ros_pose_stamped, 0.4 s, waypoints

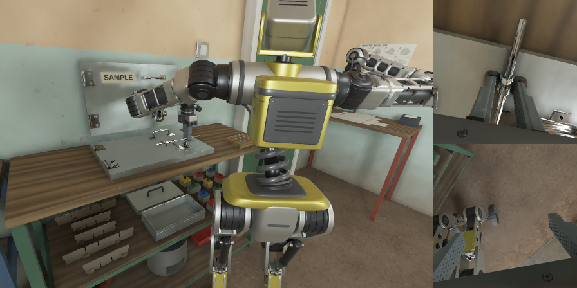R 292 -362 254, 0 0 -100, 0 -100 0, 110. L 441 308 41, 0 0 -100, -78 -62 0, 25. Base. Camera -603 198 415, 93 -4 -36, -2 -100 6
right_pose: {position: {x: 0.2921, y: -0.3619, z: 0.2545}, orientation: {x: 1.000, y: 0.001, z: 0.000, w: 0.000}}
right_gripper: {position: 0.1100}
left_pose: {position: {x: 0.4405, y: 0.3082, z: 0.0407}, orientation: {x: 0.901, y: -0.434, z: 0.002, w: 0.001}}
left_gripper: {position: 0.0251}
base: {forward: 0.0000, left: 0.0000, turn_left: 0.000}

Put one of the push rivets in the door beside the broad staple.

right_pose: {position: {x: 0.2922, y: -0.3618, z: 0.2545}, orientation: {x: 1.000, y: 0.001, z: 0.000, w: 0.000}}
left_pose: {position: {x: 0.4404, y: 0.3037, z: 0.0499}, orientation: {x: 0.899, y: -0.437, z: 0.001, w: 0.003}}
left_gripper: {position: 0.0257}
